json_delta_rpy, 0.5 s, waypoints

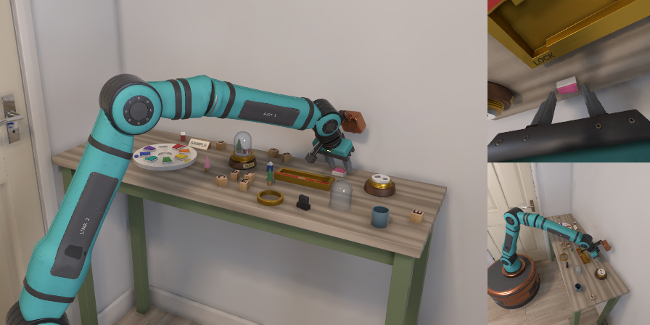R 796 -558 28, 53 -17 -83, 31 95 0, 49. Camera -723 -836 662, 86 34 -38, 37 -93 1

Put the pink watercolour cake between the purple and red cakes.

{"arm": {"position": {"x": 0.4, "y": 0.3, "z": -4.5}, "grip": 0.26}}
